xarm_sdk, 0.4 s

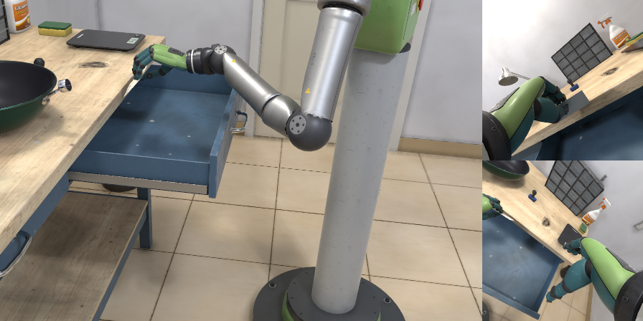R 514 0 1109, 0 0 -100, 91 41 0, 96, tips 15 -12 123, 21 106 124, 4 106 125, -13 107 122, -28 104 102. L 537 308 926, 66 24 -71, -67 -24 -71, 0, tips 15 -43 123, 21 -55 125, 4 -55 124, -12 -53 122, -27 -54 109. Camera -247 1387 1421, 36 -80 -49, -90 -44 5
right.set_servo_cartesian([514.2, -0.2, 1109.1, -180.0, -0.1, 114.1])
right.set_gripper_position(850)
right.move_thumb(14.9, -12.0, 123.1)
right.move_index(21.1, 105.6, 124.2)
right.move_middle(3.9, 106.3, 125.3)
right.move_ring(-12.6, 106.7, 121.6)
right.move_little(-28.2, 104.3, 102.2)
left.set_servo_cartesian([536.7, 308.3, 926.0, -135.0, 0.2, -70.0])
left.set_gripper_position(0)
left.move_thumb(15.5, -42.6, 122.9)
left.move_index(20.7, -54.9, 124.8)
left.move_middle(3.7, -55.4, 124.1)
left.move_ring(-12.5, -53.2, 121.7)
left.move_little(-27.3, -54.2, 109.5)

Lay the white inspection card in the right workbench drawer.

right.set_servo_cartesian([514.1, -0.2, 1109.1, -180.0, 0.0, 114.1])
left.set_servo_cartesian([533.2, 307.2, 926.9, -135.4, 0.5, -70.0])
left.move_thumb(15.5, -47.8, 120.8)
left.move_index(20.7, -49.9, 122.8)
left.move_middle(3.7, -55.2, 124.1)
left.move_ring(-12.3, -51.6, 120.5)
left.move_little(-27.4, -54.7, 109.5)
